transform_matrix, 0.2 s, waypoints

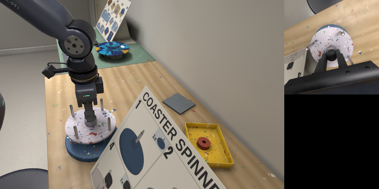R 444 -140 117, 0 0 -100, 10 100 0, 30. Base. Camera 408 -563 496, 34 72 -60, 92 -39 6
matrix: -0.995 0.098 0.002 0.444 0.098 0.995 -0.002 -0.140 -0.002 -0.002 -1.000 0.117; gripper: 0.030
base: 0.000 0.000 0.000

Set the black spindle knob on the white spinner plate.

matrix: -0.995 0.097 0.001 0.444 0.097 0.995 -0.002 -0.140 -0.001 -0.002 -1.000 0.117; gripper: 0.044
